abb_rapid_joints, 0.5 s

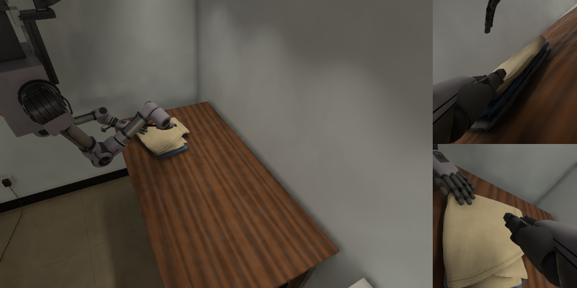R joints 15 -9 109 19 -101 -45, 492 -151 154, -2 -3 -100, 60 80 -4, 30, tips 55 104 74, 30 143 96, 5 154 102, -20 144 98, -44 122 85. L joints -11 4 101 58 -49 -65, 431 149 -4, 32 -30 -90, -64 63 -44, 21, tips 55 -104 75, 29 -135 105, 5 -145 110, -20 -140 102, -44 -122 85. Torso joints 487. Base. Camera 14 -1137 1015, 50 58 -64, 78 -63 4
T_ROB_R: MoveAbsJ [15.2,-8.6,109.1,19.1,-101.4,-44.6], vmax, fine, tool0;
T_ROB_R: g_MoveTo 29.6;
T_ROB_R: Set_thumb [55.1,103.8,74.3];
T_ROB_R: Set_index [30.3,143.2,96.4];
T_ROB_R: Set_middle [5.0,153.6,101.9];
T_ROB_R: Set_ring [-20.1,144.4,98.0];
T_ROB_R: Set_little [-44.3,122.4,85.1];
T_ROB_L: MoveAbsJ [-11.4,4.5,101.2,58.0,-49.2,-64.8], vmax, fine, tool0;
T_ROB_L: g_MoveTo 20.7;
T_ROB_L: Set_thumb [54.9,-104.1,74.5];
T_ROB_L: Set_index [29.2,-134.7,105.5];
T_ROB_L: Set_middle [5.0,-144.9,110.4];
T_ROB_L: Set_ring [-19.6,-140.2,101.8];
T_ROB_L: Set_little [-44.2,-121.7,84.9];
Set_torso [486.9];
Set_base [0.0,0.0,0.0];

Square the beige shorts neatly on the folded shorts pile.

T_ROB_R: MoveAbsJ [15.1,-8.7,109.1,19.1,-101.4,-44.7], vmax, fine, tool0;
T_ROB_R: g_MoveTo 29.1;
T_ROB_R: Set_thumb [55.6,103.8,74.4];
T_ROB_R: Set_middle [5.0,153.1,102.3];
T_ROB_R: Set_ring [-20.0,144.6,98.1];
T_ROB_R: Set_little [-44.1,122.4,85.1];
T_ROB_L: MoveAbsJ [-8.3,1.8,110.2,40.5,-64.4,-49.3], vmax, fine, tool0;
T_ROB_L: g_MoveTo 21.1;
T_ROB_L: Set_thumb [54.9,-104.0,74.5];
T_ROB_L: Set_index [29.6,-137.9,102.1];
T_ROB_L: Set_middle [5.0,-146.8,108.3];
T_ROB_L: Set_ring [-19.8,-144.7,97.5];
T_ROB_L: Set_little [-43.8,-121.5,85.3];
Set_base [-0.1,-0.2,0.0];
